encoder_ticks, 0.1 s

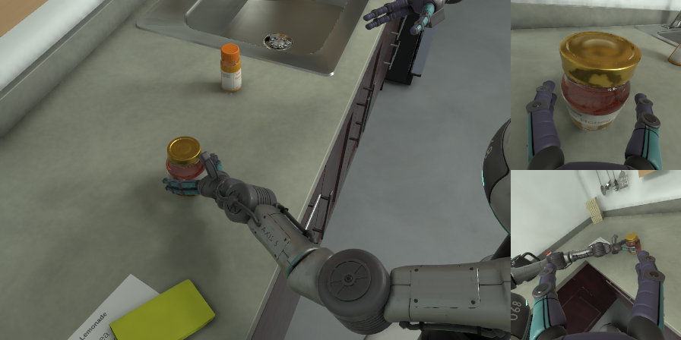R joints 148 92 49 132 -46 -30 78, 304 -157 290, 51 84 -19, 75 -55 -36, 83, tips 0 -50 96, 8 49 97, -8 49 97. L joints 63 16 104 53 -154 -14 133, 566 46 50, 83 -42 -36, -44 -90 0, 83, tips 0 49 96, 8 -49 97, -8 -49 97. Torso joints 399. Camera 246 535 718, 25 -61 -76, -92 -38 0
3736,3099,2604,3554,1525,1709,2941,83,0,-50,96,8,49,97,-8,49,97,2766,2227,3231,2647,292,1890,3561,83,0,49,96,8,-49,97,-8,-49,97,399

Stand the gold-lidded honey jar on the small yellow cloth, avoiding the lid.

3736,3099,2604,3554,1524,1709,2941,83,0,-50,96,8,49,97,-8,49,97,2796,2181,3178,2547,350,1942,3547,77,0,45,96,8,-43,97,-8,-43,97,399
